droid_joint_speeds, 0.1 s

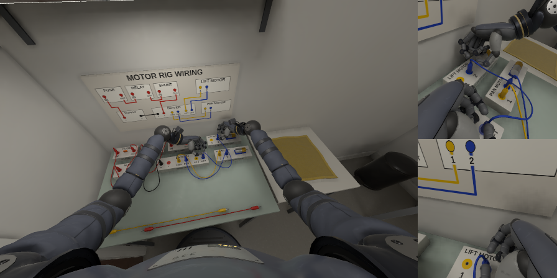R joints 32 15 -25 69 55 -51 13, 639 -76 65, -8 60 -79, 99 13 0, 9, tips 18 30 106, 18 64 108, 6 44 74, -10 40 66, -21 39 59. L joints 31 13 -28 71 72 -74 -2, 516 12 72, -53 -53 -66, -78 60 16, 5, tips 17 -32 107, 18 -62 108, 6 -43 74, -10 -40 66, -21 -39 59. Torso joints 751. Base. Camera 125 -3 677, 62 -2 -78, -4 -100 0

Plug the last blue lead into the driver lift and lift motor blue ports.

[0.08, 0.10, -0.09, 0.22, -0.32, -0.20, 0.24, 0.89, 0.000, 0.000, 0.000, 0.000, 0.000, 0.000, 0.000, 0.000, 0.000, 0.000, 0.000, 0.000, 0.000, 0.000, 0.000, 0.10, 0.13, -0.09, 0.33, -0.26, -0.06, 0.25, 0.94, 0.000, 0.000, 0.000, 0.000, 0.000, 0.000, 0.000, 0.000, 0.000, 0.000, 0.000, 0.000, 0.000, 0.000, 0.000, 0.000, 0.000, 0.000, 0.00]
